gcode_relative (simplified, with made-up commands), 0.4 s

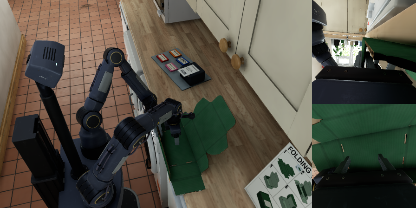R 475 26 56, 9 8 -99, -8 -99 -9, 84. L 398 60 48, 2 -98 -18, 100 2 0, 10. Base. Camera 233 -860 1164, 12 71 -69, 98 -21 -5

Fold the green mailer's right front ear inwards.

T1 G91 G1 X-21.3 Y-69.3 Z33.4 A12.9 B17.7 C-13.7 S55.6
T2 G91 G1 X0.0 Y-0.7 Z0.0 A0.0 B0.0 C0.0 S0.0
